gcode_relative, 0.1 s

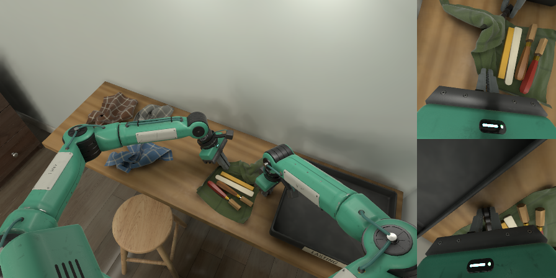R 628 -178 18, 1 -1 -100, -90 43 -1, 18. L 659 -4 17, 1 -54 -84, -100 -1 -1, 4. Base. Camera 133 -191 927, 53 26 -80, 44 -90 0

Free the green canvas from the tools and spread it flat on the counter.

T1 G91 G1 X-1.5 Y-3.2 Z0.3 A0.0 B0.0 C-0.2 S13.1
T2 G91 G1 X0.0 Y0.0 Z0.0 A0.0 B0.0 C0.0 S6.9
